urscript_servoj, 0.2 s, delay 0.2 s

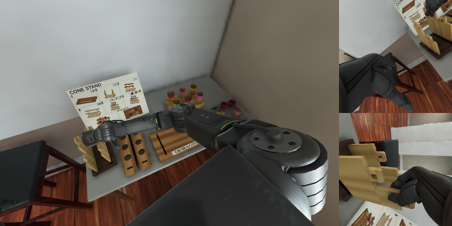R joints 53 13 -83 78 22 -33 -16, 578 92 193, 69 -4 -72, 6 100 0, 4, tips 13 30 105, 20 47 106, 5 47 105, -8 34 50, -18 34 45. L joints -32 56 19 134 40 -65 30, 377 350 262, 0 0 -100, -100 0 0, 81, tips 13 10 103, 18 -89 104, 3 -89 105, -11 -90 102, -24 -88 86. Torso joints 931. Base. Head -34 52. Camera 116 -41 774, 51 -35 -78, -57 -82 0
servoj([0.9327, 0.2199, -1.4478, 1.3551, 0.3767, -0.5708, -0.2768]) # right
rq_move(242) # right
set_thumb([0.013, 0.030, 0.105]) # right
set_index([0.020, 0.047, 0.106]) # right
set_middle([0.005, 0.047, 0.105]) # right
set_ring([-0.008, 0.034, 0.050]) # right
set_little([-0.018, 0.034, 0.045]) # right
servoj([-0.5558, 0.9786, 0.3260, 2.3369, 0.7006, -1.1283, 0.5168]) # left
rq_move(0) # left
set_thumb([0.013, 0.010, 0.103]) # left
set_index([0.018, -0.089, 0.104]) # left
set_middle([0.003, -0.089, 0.105]) # left
set_ring([-0.011, -0.090, 0.102]) # left
set_little([-0.024, -0.088, 0.086]) # left
set_torso([0.931])
set_base([0.000, 0.000, 0.0000])
set_head([-0.6016, 0.8993])

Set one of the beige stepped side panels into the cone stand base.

servoj([0.9298, 0.2478, -1.4448, 1.3953, 0.3744, -0.5819, -0.2734]) # right
rq_move(255) # right
set_thumb([0.014, 0.046, 0.099]) # right
set_index([0.018, 0.037, 0.102]) # right
set_middle([0.005, 0.041, 0.102]) # right
set_ring([-0.008, 0.035, 0.048]) # right
set_little([-0.018, 0.034, 0.043]) # right
set_base([0.000, 0.000, 0.0001])
set_head([-0.5988, 0.8999])
